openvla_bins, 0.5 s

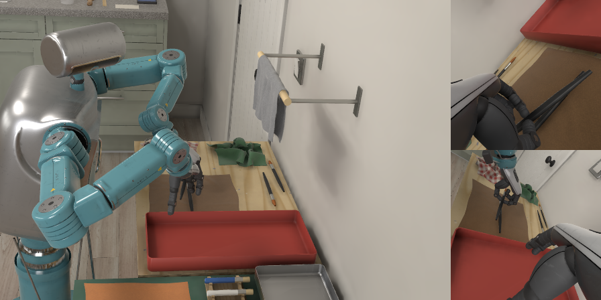R -106 125 1579, -8 89 46, 45 -38 81, 96, tips 15 -12 123, 21 106 124, 4 106 125. L -120 97 1912, -7 89 46, -100 -8 0, 1, tips 18 -35 106, 19 -56 108, 6 -45 64. Base. Camera 1019, 8 -88 -46

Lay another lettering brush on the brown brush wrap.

128 128 128 128 128 128 255 128 128 128 128 128 128 128 128 128 128 138 127 129 108 118 0 128 128 128 128 128 128 128 128 128 128 128 128
